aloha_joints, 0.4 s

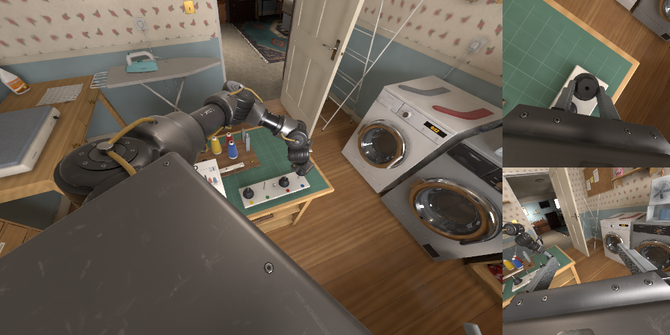R joints -36 26 40 136 -41 6 -133, 371 -360 1135, 88 47 -7, 47 -88 0, 110. L joints 75 26 -107 84 -47 -30 -47, 619 192 911, 42 -5 -91, -13 -99 0, 40. Torso joints 892. Base. Head 43 54. Camera 104 50 1578, 43 40 -81, 68 -73 0
[1.301, 0.460, -1.865, 1.467, -0.815, -0.521, -0.812, 0.36, -0.624, 0.458, 0.697, 2.372, -0.715, 0.113, -2.313, 1.00, 0.892, 0.000, 0.000, 0.000, 0.748, 0.945]

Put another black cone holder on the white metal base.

[1.270, 0.449, -1.876, 1.425, -0.770, -0.519, -0.847, 0.24, -0.623, 0.459, 0.697, 2.372, -0.715, 0.113, -2.313, 1.00, 0.892, 0.000, 0.000, 0.000, 0.746, 0.945]
